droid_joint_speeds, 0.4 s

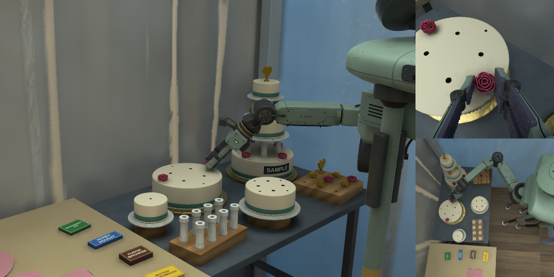R joints 53 90 -89 112 -98 49 13, 792 151 115, 43 51 -74, 76 -65 0, 31. Torso joints 612. Base. Camera -648 1083 727, 81 -51 -30, -53 -85 2

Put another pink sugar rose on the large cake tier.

[0.00, 0.00, 0.00, 0.00, 0.00, 0.00, 0.00, 0.60, 0.000, 0.000, 0.000, 0.000]
